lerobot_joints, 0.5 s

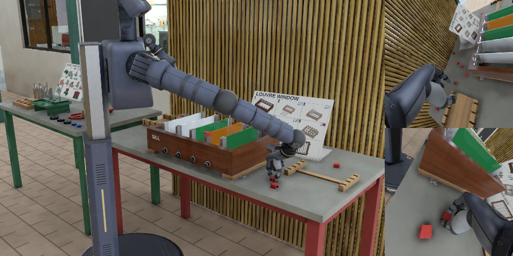R joints 66 41 -101 34 140 -75 -120, 548 -382 17, 0 0 -100, -12 99 0, 8, tips 15 29 124, 16 60 125, 6 44 68, -10 40 59, -21 40 54. L joints 104 115 -87 131 96 -69 0, 340 420 331, 0 0 -100, -95 30 0, 20, tips 15 -22 124, 15 -72 125, 6 -43 74, -10 -40 66, -21 -39 59. Torso joints 725. Base. Camera -256 -1725 683, 31 91 -28, 95 -32 -1
{"right_j1.pos": 66.5, "right_j2.pos": 40.9, "right_j3.pos": -101.1, "right_j4.pos": 34.2, "right_j5.pos": 139.6, "right_j6.pos": -75.1, "right_j7.pos": -119.9, "right_grip.pos": 8, "right_thumb_x.pos": 14.9, "right_thumb_y.pos": 29.2, "right_thumb_z.pos": 124.0, "right_index_x.pos": 15.8, "right_index_y.pos": 60.4, "right_index_z.pos": 125.2, "right_middle_x.pos": 6.3, "right_middle_y.pos": 43.9, "right_middle_z.pos": 67.6, "right_ring_x.pos": -9.5, "right_ring_y.pos": 40.3, "right_ring_z.pos": 59.4, "right_little_x.pos": -21.1, "right_little_y.pos": 39.9, "right_little_z.pos": 53.9, "left_j1.pos": 104.4, "left_j2.pos": 114.8, "left_j3.pos": -87.4, "left_j4.pos": 131.2, "left_j5.pos": 96.0, "left_j6.pos": -68.5, "left_j7.pos": -0.4, "left_grip.pos": 21, "left_thumb_x.pos": 14.6, "left_thumb_y.pos": -22.2, "left_thumb_z.pos": 124.0, "left_index_x.pos": 15.1, "left_index_y.pos": -71.6, "left_index_z.pos": 125.2, "left_middle_x.pos": 6.5, "left_middle_y.pos": -43.4, "left_middle_z.pos": 74.3, "left_ring_x.pos": -9.7, "left_ring_y.pos": -39.9, "left_ring_z.pos": 65.7, "left_little_x.pos": -21.5, "left_little_y.pos": -38.7, "left_little_z.pos": 59.4, "t1.pos": 724.6, "forward.pos": 0.0, "left.pos": 0.0, "turn_left.pos": 0.0}

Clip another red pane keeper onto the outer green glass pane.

{"right_j1.pos": 74.3, "right_j2.pos": 50.6, "right_j3.pos": -100.8, "right_j4.pos": 53.7, "right_j5.pos": 134.3, "right_j6.pos": -73.8, "right_j7.pos": -109.4, "right_grip.pos": 0, "right_thumb_x.pos": 19.2, "right_thumb_y.pos": 64.2, "right_thumb_z.pos": 108.8, "right_index_x.pos": 22.5, "right_index_y.pos": 26.4, "right_index_z.pos": 107.2, "right_middle_x.pos": 6.3, "right_middle_y.pos": 43.9, "right_middle_z.pos": 64.3, "right_ring_x.pos": -10.0, "right_ring_y.pos": 41.7, "right_ring_z.pos": 56.7, "right_little_x.pos": -21.3, "right_little_y.pos": 41.3, "right_little_z.pos": 51.2, "left_j1.pos": 104.4, "left_j2.pos": 114.8, "left_j3.pos": -87.5, "left_j4.pos": 131.1, "left_j5.pos": 96.0, "left_j6.pos": -68.5, "left_j7.pos": -0.5, "left_grip.pos": 22, "left_thumb_x.pos": 14.7, "left_thumb_y.pos": -22.1, "left_thumb_z.pos": 124.0, "left_index_x.pos": 15.0, "left_index_y.pos": -70.7, "left_index_z.pos": 125.2, "left_middle_x.pos": 6.5, "left_middle_y.pos": -43.5, "left_middle_z.pos": 74.5, "left_ring_x.pos": -9.7, "left_ring_y.pos": -39.8, "left_ring_z.pos": 65.7, "left_little_x.pos": -21.3, "left_little_y.pos": -38.8, "left_little_z.pos": 59.5, "t1.pos": 724.6, "forward.pos": 0.0, "left.pos": 0.0, "turn_left.pos": 0.0}
